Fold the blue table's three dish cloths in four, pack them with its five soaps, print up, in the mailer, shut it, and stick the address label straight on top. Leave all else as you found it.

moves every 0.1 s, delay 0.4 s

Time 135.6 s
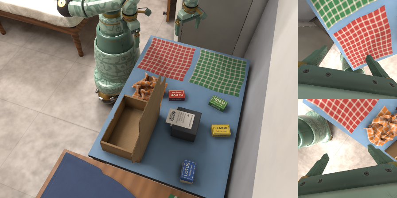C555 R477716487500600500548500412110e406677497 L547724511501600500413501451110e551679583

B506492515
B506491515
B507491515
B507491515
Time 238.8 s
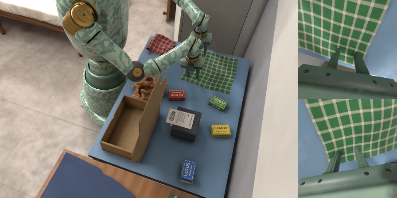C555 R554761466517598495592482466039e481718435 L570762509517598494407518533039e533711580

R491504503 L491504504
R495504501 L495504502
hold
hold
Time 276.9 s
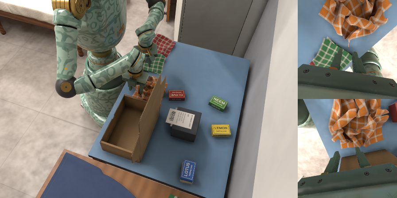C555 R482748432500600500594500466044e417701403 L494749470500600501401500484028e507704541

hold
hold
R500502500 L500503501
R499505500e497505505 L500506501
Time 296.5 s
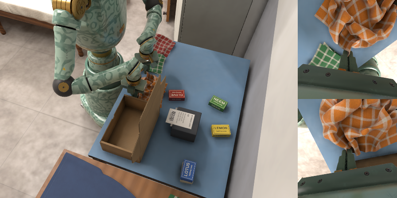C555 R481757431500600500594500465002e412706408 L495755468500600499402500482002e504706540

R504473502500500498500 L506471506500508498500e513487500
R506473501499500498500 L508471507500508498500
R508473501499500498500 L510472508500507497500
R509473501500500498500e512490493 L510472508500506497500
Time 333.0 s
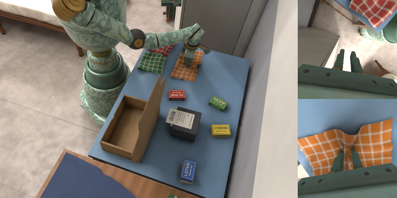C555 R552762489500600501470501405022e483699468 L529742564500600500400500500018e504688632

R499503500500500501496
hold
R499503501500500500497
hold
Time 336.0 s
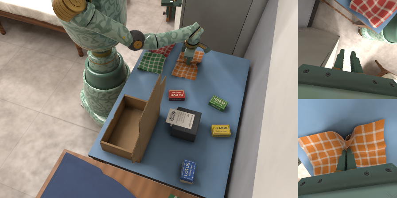C555 R551759489500600500469500405003e482700468 L529742564500600500400500500018e504688632

R499488500
R499492500e501499496
hold
hold
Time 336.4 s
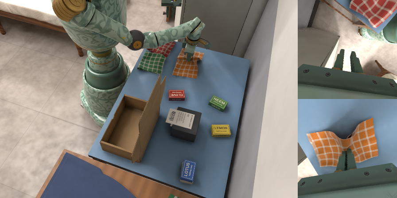C555 R551752489500600500469500405003e482700468 L529742564500600500400500500018e504688632

hold
hold
R499495500500501500500
R498489500e501500495
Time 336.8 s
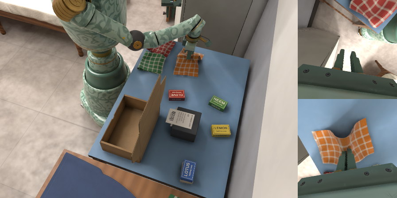C555 R551749489499600500469500405003e482700467 L529742564500600500400500500018e504688632

R497480499e502499493
R497473498e503497492
R497469498500501500500e505494489
R496468497500502500500e506491485
R493470495e505491480
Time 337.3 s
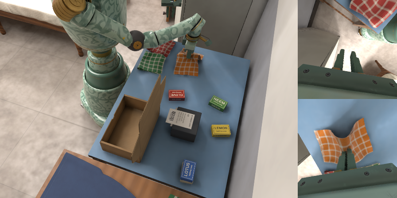C555 R550746489500600500468500405003e482700466 L529742564500600500400500500018e504688632

R489474492e504490472
R484479488e502490462
R479483484500501501500e499487454
R476486482e497484451
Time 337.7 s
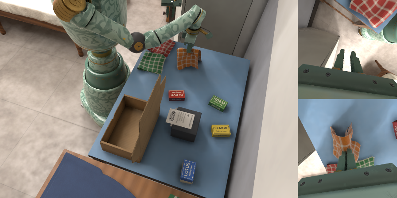C555 R549733488501600500467500406003e484697459 L529742564500600500400500500018e504688632

R476486481501501501500e495480453
R475487481e493477455
R475486481e492475459
R475486481e490480465
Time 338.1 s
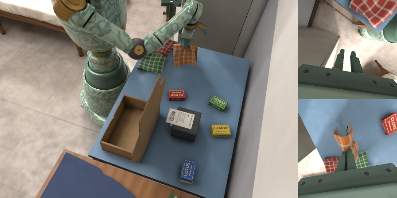C555 R543725483501600499467500406003e484694446 L529742564500600500400500500018e504688632

R476486482501501501500
R476487482
R476487482
R476487481
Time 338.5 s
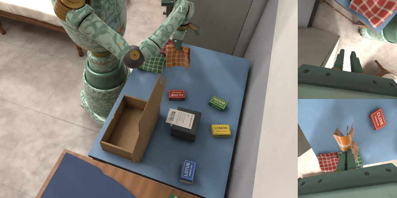C555 R532719475501600500466500406003e481685427 L529742564500600500400500500018e504688632

R476487480500501501500
R477490478e481492479
R479492477
R480494475
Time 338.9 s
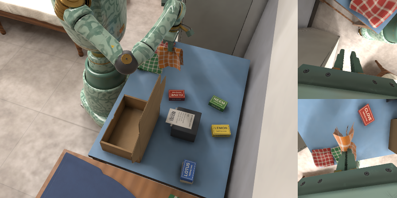C555 R521713467501600500466501406003e475679415 L529742564500600500400500500018e504688632

R481495473
R481496473
R481496474e472498484
R481496474e471499485
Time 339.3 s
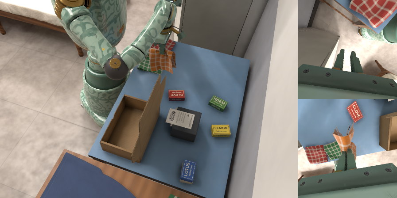C555 R512709458500600500465500406003e467675405 L529742564500600500400500500018e504688632

R481496473e470497486
R481497473
R483497472
R486498471
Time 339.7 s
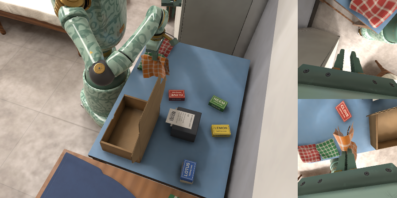C555 R503707446500600500465501406003e455673396 L529742564500600500400500500018e504688632

R488499470
R489499469
R490499468e474498495
R490500468
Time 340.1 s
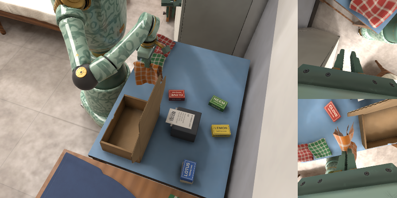C555 R495706433500600500465500406003e438671390 L529742564500600500400500500018e504688632

R490500469
R491500470
R491500472
R493500479
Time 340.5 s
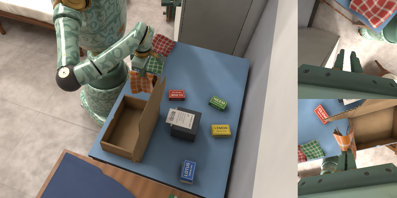C555 R490706419500600500465500406003e426669387 L529742564500600500400500500018e504688632

R496499487
R498499494
hold
hold
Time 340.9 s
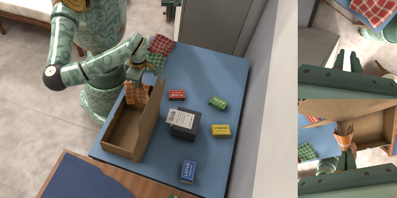C555 R487706408500600500465500406003e419666387 L529742564500600500400500500018e504688632

hold
hold
hold
hold
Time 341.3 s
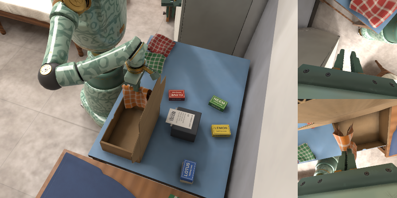C555 R485706404500600500465500406003e417665387 L529742564500600500400500500018e504688632

hold
hold
hold
hold
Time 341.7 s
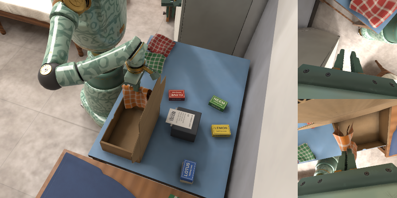C555 R485706404500600500465500406003e417665387 L529742564500600500400500500018e504688632

hold
hold
hold
hold
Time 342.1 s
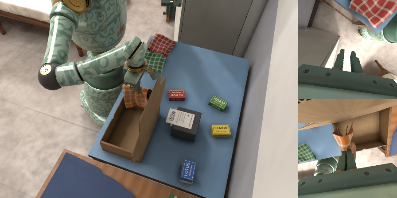C555 R486706404500600500465500406003e417665387 L529742564500600500400500500018e504688632

hold
hold
hold
hold
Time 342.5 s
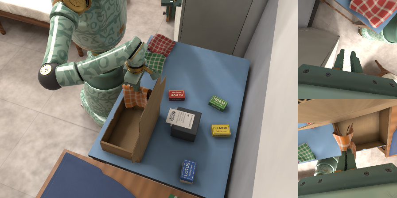C555 R486706404500600500465500406003e417665387 L529742564500600500400500500018e504688632

hold
hold
hold
hold
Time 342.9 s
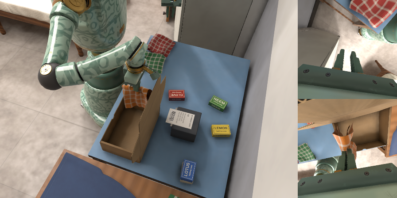C555 R486706404500600500465500406003e417665387 L529742564500600500400500500018e504688632

hold
hold
hold
hold
R499503497
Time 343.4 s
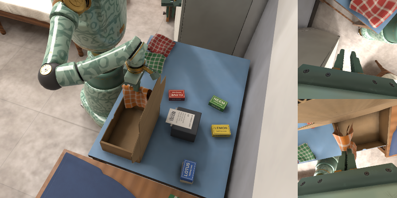C555 R486706404500600500465500406003e417665387 L529742564500600500400500500018e504688632

R499506493
R498510490500500499500
R498513489
R499516493
R500519497
R500520500e499512503
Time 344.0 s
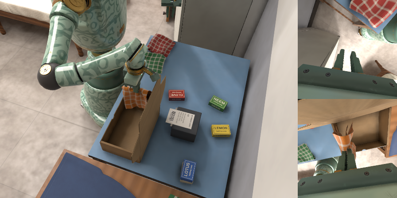C555 R485708402500600500465500406003e415665387 L529742564500600500400500500018e504688632

R500519501e499512503
R500519502
R501518504
R503514509
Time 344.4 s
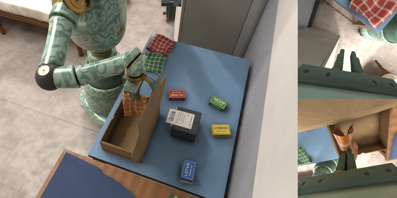C555 R485714400500600500465500406003e414667387 L529742564500600500400500500018e504688632

R505510514
R506508517500499500500
R506508517
R505509515
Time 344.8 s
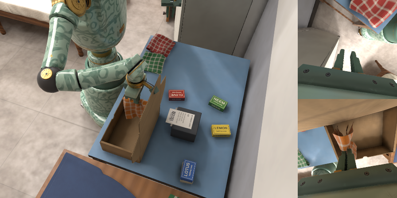C555 R486724401500600500465500406003e414673388 L529742564500600500400500500018e504688632

R503511511
R500514503501500499500
R498515495502500499500
R496514489504500498500
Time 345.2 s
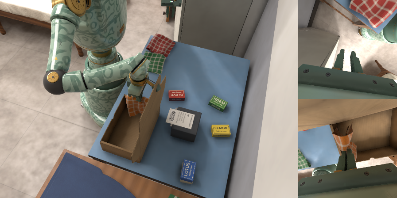C555 R488727407500600500466500406003e417676389 L529742564500600500400500500018e504688632

R495512487505500498500
R494512486505500498500
R494512486505500498500
R494512486505500498500
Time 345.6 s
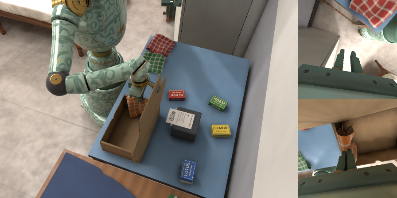C555 R488733409501600502466502406003e417679391 L529742564500600500400500500018e504688632

R494512486505500498500
R495512486505501498500
R495512486505501498500
R495512487505500498500
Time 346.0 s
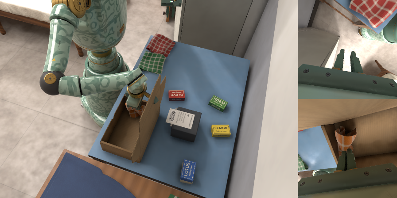C555 R486739403504599510466511406003e412678391 L529742564500600500400500500018e504688632

R494512487505500498500
R494512487505500498500e496507503
R495512487505500498500
R495512487505500498500
